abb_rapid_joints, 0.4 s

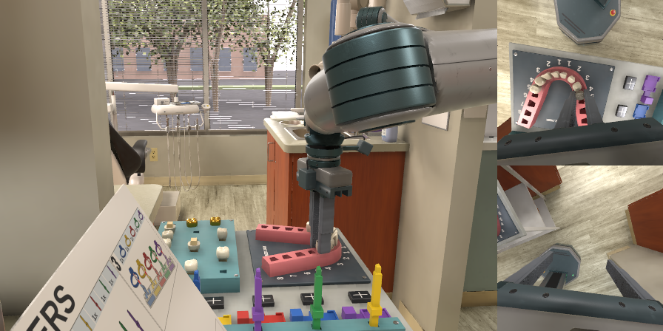R joints 99 48 -83 125 -77 98 -101, 476 -213 228, 0 0 -100, 0 -100 0, 128. L joints 86 59 -104 128 77 -77 -62, 456 291 18, 0 -1 -100, -74 68 0, 19. Torso joints 756. Base. Camera 246 1055 374, 42 -87 -24, -90 -44 0
T_ROB_R: MoveAbsJ [99.3,47.6,-82.7,125.4,-76.7,97.7,-100.9], vmax, fine, tool0;
T_ROB_R: g_MoveTo 128.0;
T_ROB_L: MoveAbsJ [86.2,59.2,-104.1,128.5,77.5,-77.4,-61.8], vmax, fine, tool0;
T_ROB_L: g_MoveTo 18.9;
Set_torso [755.8];
Set_base [0.0,0.0,0.0];

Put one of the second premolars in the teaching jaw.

T_ROB_L: MoveAbsJ [86.9,59.2,-103.7,128.7,78.4,-78.0,-61.8], vmax, fine, tool0;
T_ROB_L: g_MoveTo 36.9;
